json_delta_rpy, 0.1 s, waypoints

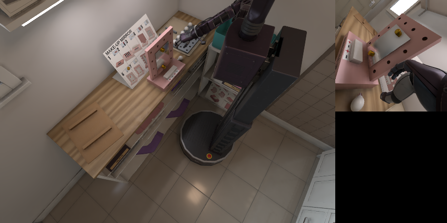R 412 -270 935, 38 5 -92, 73 59 33, 41, tips 13 12 105, 20 66 105, 5 66 105, -8 34 56, -18 33 50. Base. Camera 83 590 1817, 21 -38 -90, -91 -42 -4

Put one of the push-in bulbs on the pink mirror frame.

{"arm": {"position": {"x": -0.5, "y": -1.2, "z": -6.1}, "rotation": {"roll": -2.3, "pitch": -2.2, "yaw": 8.6}, "grip": 0.53, "index": {"index_x": 0.1, "index_y": 0.2, "index_z": -0.2}, "middle": {"middle_x": 0.0, "middle_y": -0.1, "middle_z": 0.0}, "ring": {"ring_x": 0.0, "ring_y": -0.2, "ring_z": -0.5}, "little": {"little_x": 0.3, "little_y": 0.5, "little_z": -0.3}}, "base": {"forward": 0.3, "left": -0.4, "turn_left": 0.1}}
